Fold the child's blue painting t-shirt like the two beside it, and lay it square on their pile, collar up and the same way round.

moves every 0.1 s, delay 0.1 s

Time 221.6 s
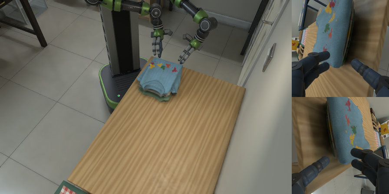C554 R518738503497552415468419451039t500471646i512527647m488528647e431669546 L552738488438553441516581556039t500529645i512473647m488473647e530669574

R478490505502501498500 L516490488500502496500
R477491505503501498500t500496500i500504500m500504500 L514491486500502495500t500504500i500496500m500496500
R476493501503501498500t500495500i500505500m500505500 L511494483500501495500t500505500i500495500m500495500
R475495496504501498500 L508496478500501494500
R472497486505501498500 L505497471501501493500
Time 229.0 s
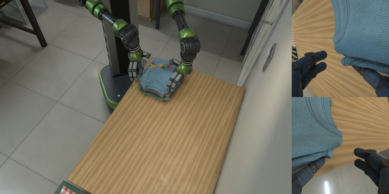C554 R489738456503573432459439433053t500463646i512533647m488533647e421670543 L536738439456572446546569555045t500529645i512468647m488468647e533657538

R492508504t500494501 L507508497t500504500
R491508505t500499501 L508508497t500505500
R490507506t500508500 L510506496t500504500
R488505507t500510499 L512504496500500500500t500502500
R486502507t500509499 L514501494
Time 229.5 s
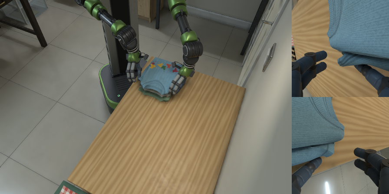C554 R486741458504573431458439433057t500459647i512533647m488533647e419670546 L539741437456572446545570556049t500534646i512468647m488468647e535655535

R486500507t500505499 L514500494
R487498506 L513498494
R489498506 L511497496
hold
hold
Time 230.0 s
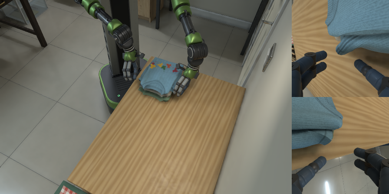C554 R482741460504572431458439433050t500465646i512533647m488533647e416670549 L544741435456572447545569556050t500534645i512468647m488468647e539651529

hold
R499499501
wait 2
R500498501500500502500 L499497499500499501500
R502496501499500503500 L499494497
R504495501498500505500 L498492495499498503500
R505494501498500507500 L497490495499498503500
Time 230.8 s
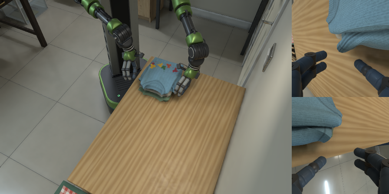C554 R481740460503572431458438433050t500465646i512533647m488533647e415670550 L545741434456572447545569556050t500534645i512468647m488468647e539650528

R506494501498500508500 L497490495499497504500
R507494500498501509500 L496490495499497504500
R507495500497501510500 L496491496499496504500
R508495500497501510500 L495491497499496504500
R509495499497500510500 L494492499500496504500
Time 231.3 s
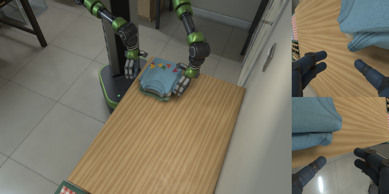C554 R483738460496571429464433435050t500465646i512533647m488533647e418670547 L544737431454569444540572557050t500534645i512468647m488468647e539650528

R510495499498500509500 L493492500500497504500
R511496498498500508500 L492494502500498504500
R512496498498501506500 L490495503500498503500
R512497497499501504500 L489497504
R511497497 L489498505500499501500
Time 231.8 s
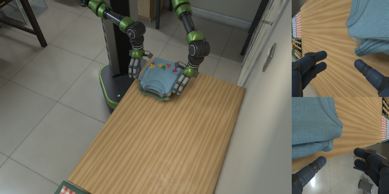C554 R487737459486567427473426438050t500465646i512533647m488533647e423670542 L541735431453567442533574558050t500534645i512468647m488468647e538651530

R509497497500500501500 L490499505
R508497497 L490499505
R508497497 L491499505
R508497497 L491499505
R507497497 L492499505
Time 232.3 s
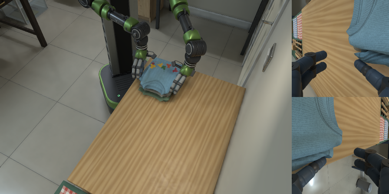C554 R490736458484566427474426438050t500465646i512533647m488533647e427669540 L538735432453566442532574559050t500534645i512468647m488468647e536654533

R506498498 L492500505
R505498498 L493500505
R504498498 L494500505
hold
hold
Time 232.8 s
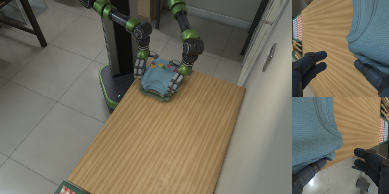C554 R493735457484566427474426438050t500466645i512533647m488533647e429669538 L535735434453566442532574559050t500534645i512468647m488468647e535656535

hold
L499499501
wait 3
Lt500501500
hold
hold
L499500501
L498500502
L496500502
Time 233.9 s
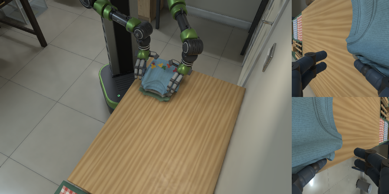C554 R494735456485566427474426438049t500466645i512533647m488533647e430669538 L534734434453566442532574559049t500534645i512468647m488468647e534656536

R499500501 L495500503t500502501
L495500503
L495500503
L495500503t500502500
R498500501 L495501503
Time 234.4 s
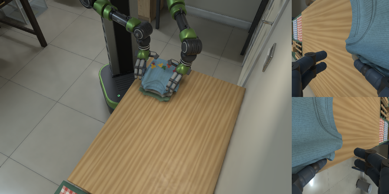C554 R494735456485566427474426438049t500466645i512533647m488533647e430669538 L533735435453566442532574559049t500534646i512468647m488468647e534657537

hold
Rt500498501 L497500502t500503500
hold
hold
Rt500499500
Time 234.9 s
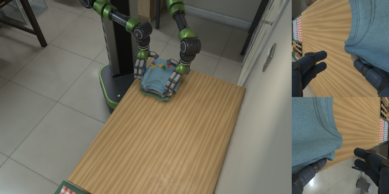C554 R493735457485566427474426438050t500466646i512533647m488533647e429669538 L532735435453566442532574559049t500533645i512468647m488468647e533657538

hold
Lt500504501
R499500501 L499499501
R498501502 L500497501
R496502503 L501495500t500504500
R494504504 L502493499t500503500
R491504505 L504490498
R488505506 L506487497
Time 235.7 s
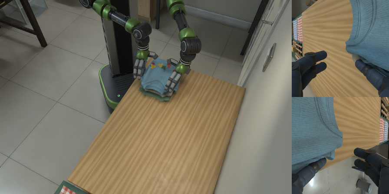C554 R492736457485566427474426438050t500465646i512533647m488533647e429669538 L532734435453566442532574559052t500536646i512468647m488468647e533657538

R486502507t500501500 L508484497t500499500
R485498508t500500499i500501500m500501500 L510482497t500499500i500498500m500498500
R486492508t500492500i500509500m500509500 L511481498t500507500i500489500m500490500
R488486508t500490500i500510500m500510500 L511480498499500500500i500490500m500490500
R491480508499500500500 L510479500
